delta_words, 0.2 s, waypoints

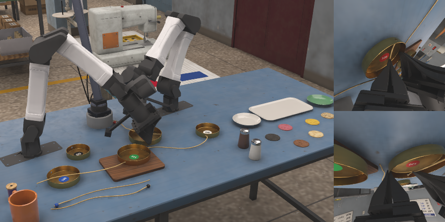R -57 764 1366, 56 81 15, -25 -1 97, 2. L -63 755 1431, -9 69 -72, 24 -68 -69, 0. Camera 782, 1 43 90, 100 -1 0

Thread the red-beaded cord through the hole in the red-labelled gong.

R right 0 close 2 L right 1 down 1 away 1 tipaway 0
